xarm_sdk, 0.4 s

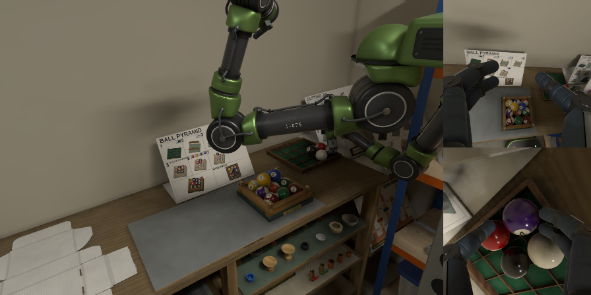R 616 -277 67, 17 -30 -94, -80 52 -31, 58, tips 0 -38 145, 12 37 146, -12 37 147. L 466 325 670, 83 -16 -53, -12 -99 11, 47, tips 0 33 145, 12 -32 147, -12 -32 146. Base. Camera -300 839 741, 80 -41 -43, -49 -87 -8
right.set_servo_cartesian([616.3, -277.4, 67.1, -162.0, -8.8, -125.7])
right.set_gripper_position(388)
right.move_thumb(0.0, -38.0, 145.0)
right.move_index(11.5, 36.6, 146.5)
right.move_middle(-11.5, 36.6, 146.5)
left.set_servo_cartesian([466.3, 324.7, 670.3, 168.0, -57.2, 3.1])
left.set_gripper_position(319)
left.move_thumb(0.0, 32.8, 145.4)
left.move_index(11.5, -31.8, 146.7)
left.move_middle(-11.5, -31.5, 146.2)
base.move(0.0, 0.0, 0.0)

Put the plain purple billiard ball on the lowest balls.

right.set_servo_cartesian([615.9, -278.5, 50.3, -162.1, -8.8, -125.6])
right.set_gripper_position(390)
right.move_thumb(0.0, -38.2, 145.1)
right.move_index(11.5, 36.8, 146.5)
right.move_middle(-11.5, 36.8, 146.6)
left.set_servo_cartesian([466.4, 324.7, 670.3, 168.1, -57.2, 3.0])
left.set_gripper_position(321)
left.move_thumb(0.0, 32.6, 145.3)
left.move_index(11.5, -31.8, 146.6)
left.move_middle(-11.5, -32.5, 146.1)
base.move(0.0, -0.1, 0.0)
